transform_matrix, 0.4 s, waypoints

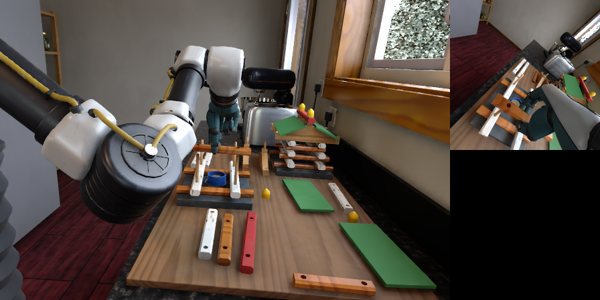R 477 -368 166, 2 1 -100, 92 39 2, 18, tips 15 28 124, 23 61 125, 7 61 125, -10 43 56, -21 39 53. Base. Camera -171 -662 366, 89 36 -28, 40 -92 6
matrix: -0.394 0.919 0.019 0.477 0.919 0.394 0.014 -0.368 0.005 0.023 -1.000 0.166; gripper: 0.018; thumb: 0.015 0.028 0.124; index: 0.023 0.061 0.125; middle: 0.007 0.061 0.125; ring: -0.010 0.043 0.056; little: -0.021 0.039 0.053
base: 0.000 0.000 0.000

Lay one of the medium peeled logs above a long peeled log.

matrix: -0.394 0.919 0.026 0.481 0.919 0.394 -0.002 -0.367 -0.012 0.023 -1.000 0.157; gripper: 0.004; thumb: 0.017 0.051 0.117; index: 0.022 0.050 0.121; middle: 0.006 0.050 0.121; little: -0.020 0.039 0.054
base: 0.000 0.000 0.001
